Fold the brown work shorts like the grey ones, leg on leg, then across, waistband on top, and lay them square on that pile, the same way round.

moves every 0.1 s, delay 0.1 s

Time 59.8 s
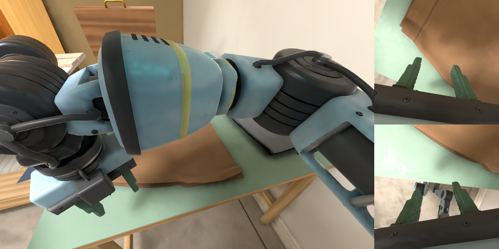C539 R466572283507600506577491563056e538524300 L443571311506600505578492563054e382536260 E491539

B508537474
B508536475
B507535476
B506534476
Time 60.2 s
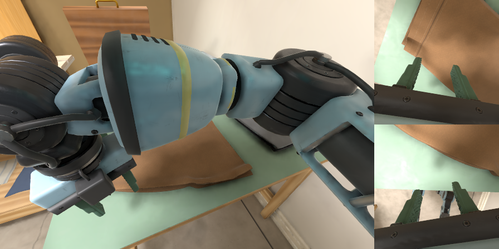C539 R466572283507600506577491563056e537524300 L443571311506600505578492563054e381536261 E491539

B506532478
B506529479
B505525482
B504522484
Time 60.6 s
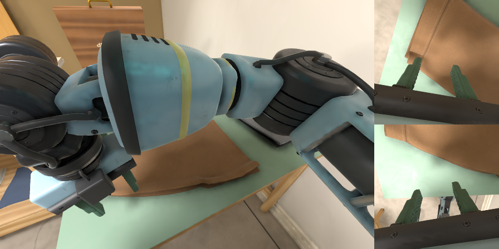C539 R466572283507600506577491563056e537524300 L443571311507600505578492563054e381536262 E491539

B504519487
B503516489
B502511492
B501507495
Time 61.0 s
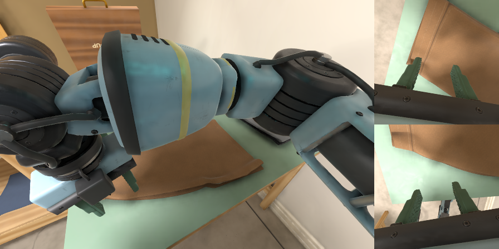C539 R466572283507600506577491563056e538524300 L443572311507600505578492563054e381536261 E491539

hold
hold
B500501500
B501502498
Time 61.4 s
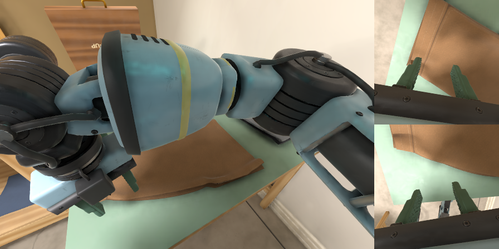C539 R466572283507600506577491563056e537524300 L443571311506600505578492563054e381536261 E491539

B501503497
B501504497
B501505497
B501506496
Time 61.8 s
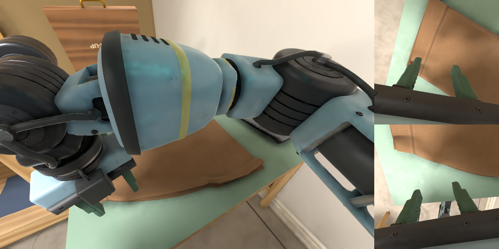C539 R466572283507600506577491563056e537524300 L443571311506600505578492563054e380536261 E491539

B501507496
B501507495
B501508495
B502508494
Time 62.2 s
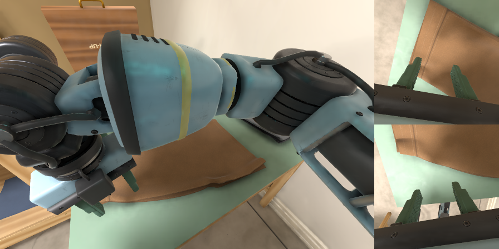C539 R466572283507600506577491563056e537524300 L443571311506600505578492563054e381536261 E491539

B502509494
B502509493
B502510493
B502510493
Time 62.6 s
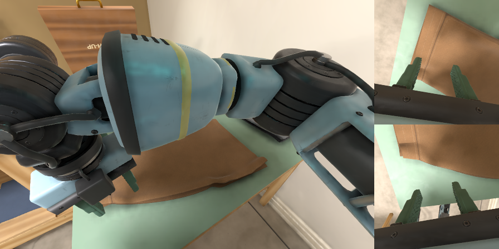C539 R466572283507600506577491563056e537524300 L443571311506600505578492563054e381536261 E491539

B501510493
B501510493
B502510493
B502511493
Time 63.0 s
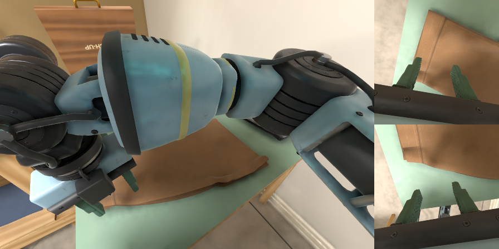C539 R466572283507600506577491563056e537524300 L443571311506600505578492563054e381536261 E491539

B502511493
B502510493
B502509493
B502509493
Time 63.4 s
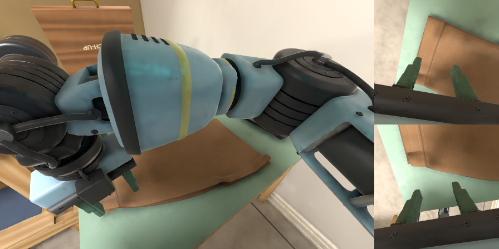C539 R466572283507600506577491563056e537524300 L443571311506600505578492563054e381536261 E491539

B502509493
B501509494
B501508495
B501508495
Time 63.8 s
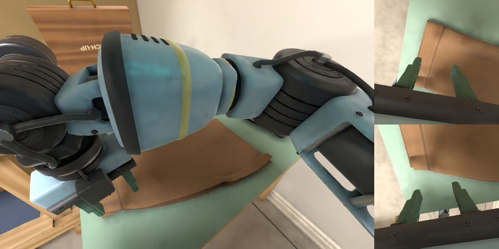C539 R466572283507600506577491563056e537524300 L443571311506600505578492563054e381536261 E491539

B502507495
B502506495
B501505496
B500505497
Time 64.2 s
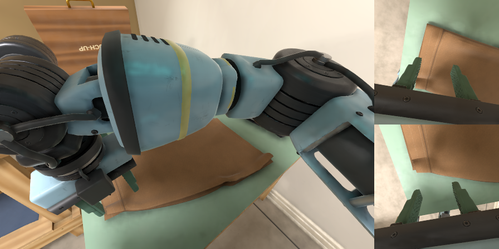C539 R466572283507600506577491563056e537524300 L443571311506600505578492563054e381536261 E491539

B500504498
B501503498
hold
hold
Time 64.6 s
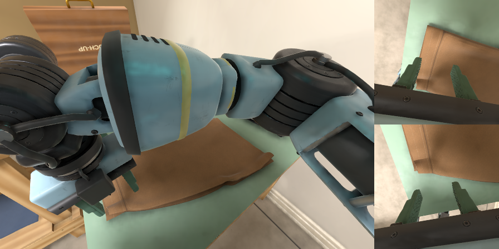C539 R466572283507600506577491563056e537524300 L443571311506600505578492563054e381536261 E491539

hold
hold
hold
hold
hold
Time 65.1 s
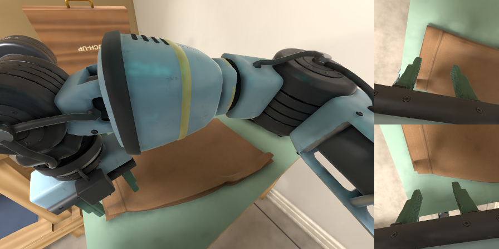C539 R466572283507600506577491563056e537524300 L443571311506600505578492563054e381536261 E491539

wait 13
R497505501 L498505501
R493510502500501500500 L496511502500501500500
R490513502 L494515503
R489515503500502501500 L494517504500501500500
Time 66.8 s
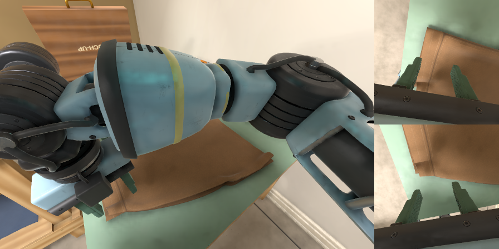C539 R464574284507600506578491562056e536526300 L442574312506600505578492562054e380537261 E491539

R489517503499502501500 L494518505500502501500
R489517503499502500500 L493519505
R488517503500502500500 L493519505500501500500
R488516502 L494518504500502500500
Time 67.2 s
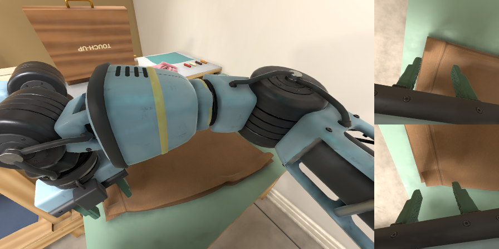C539 R459582285506600505580492560056e532530299 L439583314506600505579493560054e379541260 E491539

R491513502500501501500 L494515503
R493511502e494511499 L496512502
R496506501e497511500 L498507501
Re499503500
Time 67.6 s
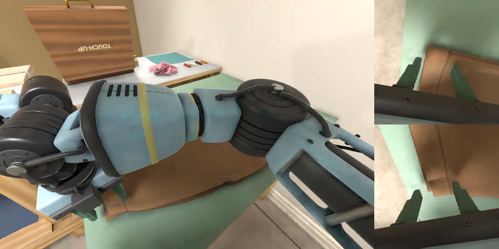C539 R455587286506600504580493559056e528534298 L437589315506600504580493559054e378545259 E491539

R500500500500501500500
L500499500
hold
hold
R500503500 L500503500
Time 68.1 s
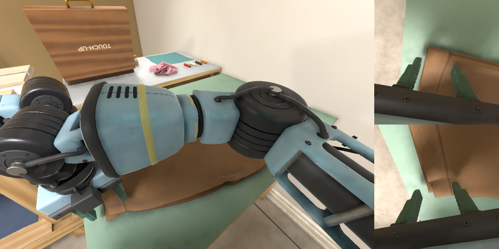C539 R455587286506600504581493558056e528535298 L436589315506600504580493559054e378545259 E491539

R500507500 L500506500
R500510500 L500509501
R500510501 L500509501
R500510501 L500510500
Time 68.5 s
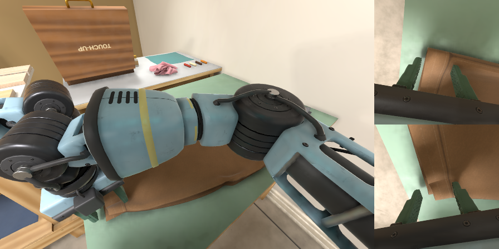C539 R455590286506600504581493558056e528536298 L436591316506600505580493559054e378546259 E491539

R500510501 L500509500
R500509501 L500508501
R500507500 L500507501
R500504500
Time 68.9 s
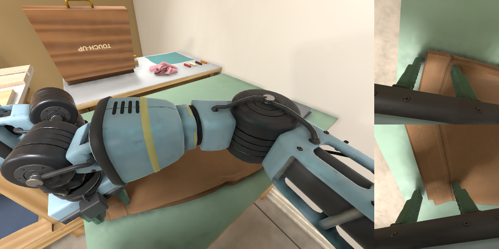C539 R455594286506600504581493558056e528539298 L436595316506600505580493559054e378548259 E491539

L500503500
hold
hold
R501502501500500500495 L501503501499501500495
R502502502500500499489 L502502501500501500489
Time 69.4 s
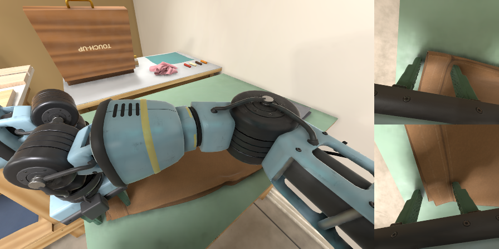C539 R455595287506600505581492558055e528539299 L436595316506600505581492559053e378548259 E491539

R502502502 L502503501500500500500
R502503502500500499493 L502503502500500499493
R503502503501500499500 L503503502500500499500
R503502502501500499494 L502503502500500499495
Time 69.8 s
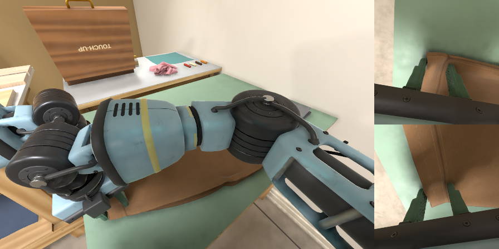C539 R456595287508600505581491558038e528539299 L438595317508600506581490558036e378548260 E491539

R503503502 L502503502501500499500
R503503502501500498495 L502503502501500499494
R503503503 L503503502501500498500
R503503502501500498500 L502503502501500498500
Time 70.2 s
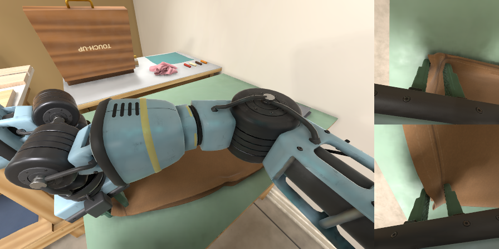C539 R457595288510599508581488558027e528538299 L439595318510599508580488558025e378549260 E491539

Re499506500
Re500515501
R501503501500500499495e501519501 L500503500500500500496
Re499512500 L501502501500500499500
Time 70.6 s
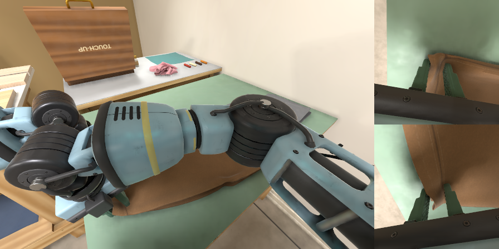C539 R457595289511599508580486558027e528541299 L439596318511599509580486558025e378549259 E491539

R502503502501500497495 L501503501501500498492
R503502502502500497500 L502503502501500498500
R503503502501500499491 L503503502501500499496
R503503503500500500491 L503503502
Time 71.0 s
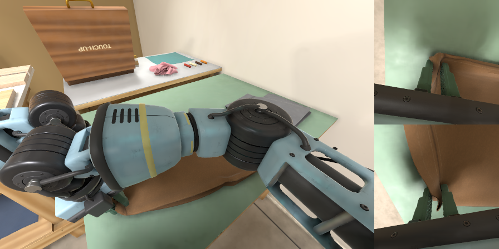C539 R458595289514598511580482558013e527542298 L440595319514598510580483558013e377549259 E491539

R504504502499500499496 L503503502499500500494
R504504502 L502503502499500500500
L502505502
hold
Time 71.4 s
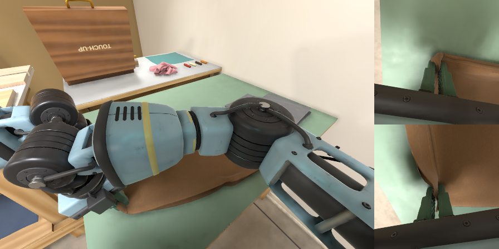C539 R459594290514598511580482557008e528542299 L441595319514598511580482558008e378549259 E491539

hold
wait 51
R502497500499500500500e503494501 L500498501
R502490500498500501500e503486501 L500490501499500501500
R502483500e506480501 L501483501499500502500
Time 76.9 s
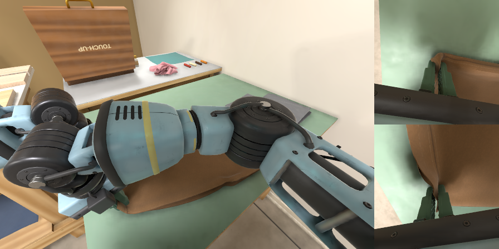C539 R459593290514598511580482558008e528541299 L441594319514598510580482558007e378549259 E491539

R501477500498500502500e504480500 L501477501499500502500e504485505
R500473500 L501474500499500502500
R500473501499500502500 L501473501499500502500
R501475501498500502500e505482499 L500475501498500502500e503493503
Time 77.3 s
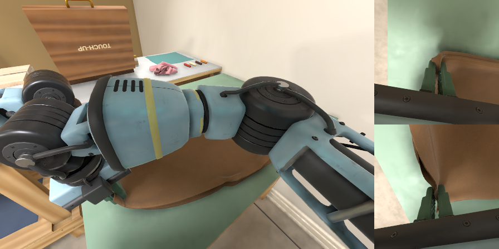C539 R460585290512599509580486558008e530532299 L441586319512599509580485558006e380543261 E491539

R501476500e505477497 L500476501e505487504
R500479500499500501500e503482497 L501479500499500501500
R500483500499500501500 L500482500
R501491500 L500491500499500501500
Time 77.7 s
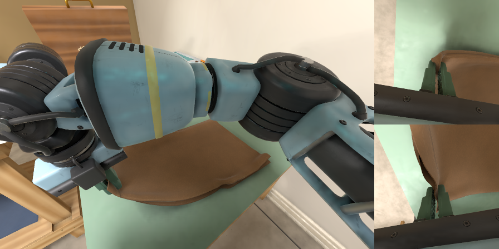C539 R460573290509599507580489558008e532525298 L442574319509599507580489558006e382538263 E491539

R500497501
hold
hold
hold
